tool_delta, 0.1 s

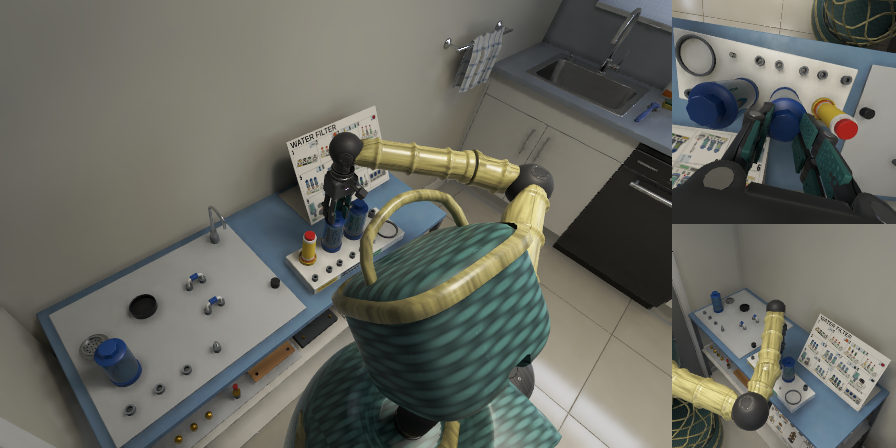R 91 799 781, 0 100 0, -82 0 -57, 35. Camera 986, 8 73 67, 99 -11 0

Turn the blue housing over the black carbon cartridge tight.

R501502500500500551487
